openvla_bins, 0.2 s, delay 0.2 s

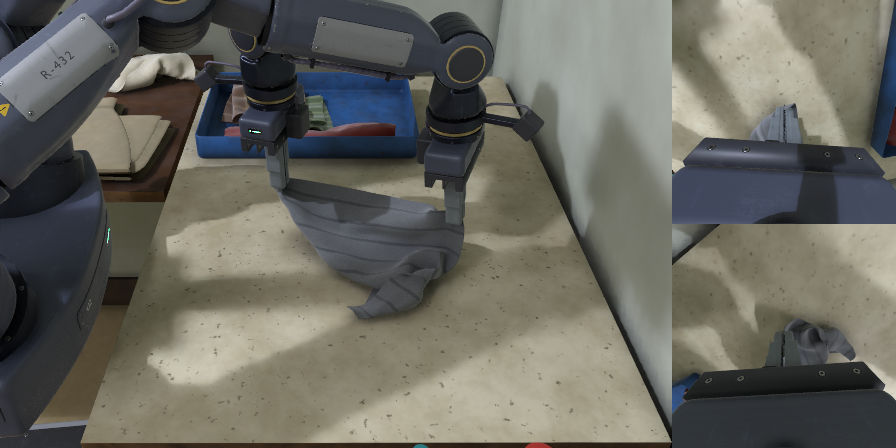R 155 -16 899, 10 79 61, -38 60 -71, 3. L -79 -66 967, 3 78 63, 33 -60 73, 2. Base. Camera 611, 0 -81 -59

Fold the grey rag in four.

124 123 112 132 129 134 8 127 118 119 130 134 133 6 128 128 128
